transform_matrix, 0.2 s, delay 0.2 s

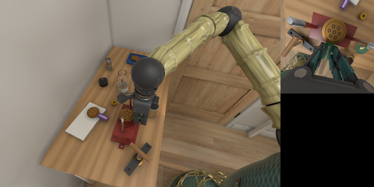R 597 -20 145, 0 0 -100, 32 -95 0, 24. Camera 489 228 628, 28 -56 -78, -85 -52 7
matrix: 0.946 0.324 -0.003 0.597 0.324 -0.946 0.001 -0.020 -0.003 -0.002 -1.000 0.145; gripper: 0.024

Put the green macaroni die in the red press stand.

matrix: 0.946 0.324 0.003 0.596 0.324 -0.946 0.002 -0.021 0.003 -0.001 -1.000 0.130; gripper: 0.000
